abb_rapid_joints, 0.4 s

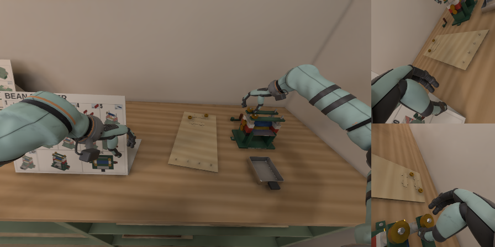R joints 57 84 -28 80 119 -79 9, 580 -445 177, 5 2 -100, 92 38 5, 39, tips 13 14 104, 20 67 105, 5 64 105. L joints 75 56 -40 124 102 -100 69, 460 85 162, 0 0 -100, -76 65 0, 30, tips 12 -18 105, 20 -61 105, 5 -61 105. Torso joints 203. Base. Camera 175 -24 475, 75 -22 -63, -24 -97 4
T_ROB_R: MoveAbsJ [57.0,84.4,-27.7,80.2,119.2,-79.1,8.8], vmax, fine, tool0;
T_ROB_R: g_MoveTo 39.0;
T_ROB_R: Set_thumb [12.7,13.7,104.2];
T_ROB_R: Set_index [20.2,66.6,104.9];
T_ROB_R: Set_middle [5.0,64.1,104.9];
T_ROB_L: MoveAbsJ [74.7,56.2,-39.8,124.4,101.7,-99.5,69.2], vmax, fine, tool0;
T_ROB_L: g_MoveTo 30.1;
T_ROB_L: Set_thumb [12.2,-17.9,104.8];
T_ROB_L: Set_index [20.4,-60.8,105.1];
T_ROB_L: Set_middle [5.1,-60.6,105.4];
Set_torso [203.1];
Set_base [0.0,0.0,0.0];

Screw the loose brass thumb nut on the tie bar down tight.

T_ROB_R: MoveAbsJ [63.8,77.4,-27.6,66.0,133.4,-98.3,-11.5], vmax, fine, tool0;
T_ROB_R: g_MoveTo 33.5;
T_ROB_R: Set_thumb [12.6,18.1,103.7];
T_ROB_R: Set_index [20.2,62.7,105.4];
T_ROB_R: Set_middle [5.0,61.7,104.4];
T_ROB_L: MoveAbsJ [74.6,56.2,-39.8,124.3,101.6,-99.5,69.1], vmax, fine, tool0;
T_ROB_L: g_MoveTo 29.9;
T_ROB_L: Set_thumb [12.3,-18.6,104.8];
T_ROB_L: Set_middle [5.0,-60.1,105.4];
